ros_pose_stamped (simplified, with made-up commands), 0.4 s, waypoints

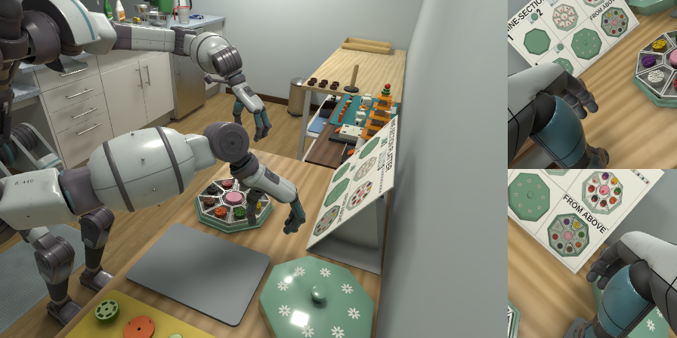R 908 -13 111, -1 1 -100, 97 24 -1, 68, tips 21 8 153, 33 97 155, 9 96 155. L 677 357 136, 0 0 -100, -98 17 0, 59, tips 21 -18 153, 33 -98 154, 9 -98 154. Base. Camera 1071 -577 647, -31 78 -55, 92 39 5
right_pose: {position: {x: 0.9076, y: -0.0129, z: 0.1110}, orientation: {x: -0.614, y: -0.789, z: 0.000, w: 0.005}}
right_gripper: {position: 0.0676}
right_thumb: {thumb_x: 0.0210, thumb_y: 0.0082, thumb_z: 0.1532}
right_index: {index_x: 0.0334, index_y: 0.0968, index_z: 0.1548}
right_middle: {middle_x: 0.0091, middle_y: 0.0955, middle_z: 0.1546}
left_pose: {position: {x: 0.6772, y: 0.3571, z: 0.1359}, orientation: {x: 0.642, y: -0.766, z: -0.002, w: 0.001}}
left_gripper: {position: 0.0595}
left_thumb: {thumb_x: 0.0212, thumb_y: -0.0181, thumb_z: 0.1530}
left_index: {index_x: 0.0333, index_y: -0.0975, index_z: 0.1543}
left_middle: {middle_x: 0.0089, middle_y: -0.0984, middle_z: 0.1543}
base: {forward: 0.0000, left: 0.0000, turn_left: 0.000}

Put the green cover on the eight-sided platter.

right_pose: {position: {x: 1.0044, y: -0.0852, z: 0.1132}, orientation: {x: -0.676, y: -0.737, z: 0.000, w: 0.002}}
right_gripper: {position: 0.0567}
right_thumb: {thumb_x: 0.0215, thumb_y: 0.0170, thumb_z: 0.1532}
right_index: {index_x: 0.0334, index_y: 0.0922, index_z: 0.1547}
right_middle: {middle_x: 0.0091, middle_y: 0.0917, middle_z: 0.1546}
left_pose: {position: {x: 0.6772, y: 0.3569, z: 0.1358}, orientation: {x: 0.639, y: -0.769, z: 0.000, w: 0.004}}
left_gripper: {position: 0.0598}
left_thumb: {thumb_x: 0.0213, thumb_y: -0.0178, thumb_z: 0.1531}
left_index: {index_x: 0.0333, index_y: -0.0977, index_z: 0.1543}
left_middle: {middle_x: 0.0089, middle_y: -0.0985, middle_z: 0.1543}
base: {forward: 0.0010, left: 0.0002, turn_left: 0.000}
